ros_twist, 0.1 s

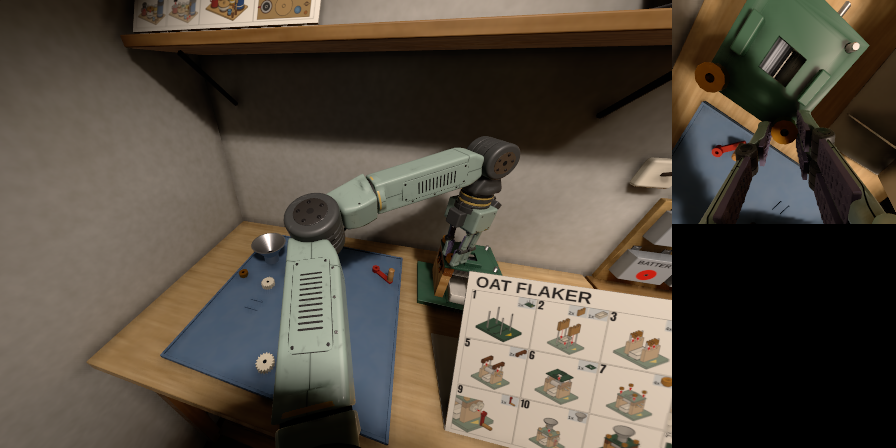R 681 -293 170, 0 0 -100, -93 -37 0, 26. Base. Camera 245 1 550, 83 1 -56, 1 -100 0

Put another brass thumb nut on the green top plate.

twist: {linear: {x: 0.000, y: 0.000, z: 0.000}, angular: {x: 0.00, y: 0.00, z: -1.78}}
gripper: {position: 0.021}
cmd_vel: {linear: {x: 0.000, y: 0.000}, angular: {z: 0.00}}
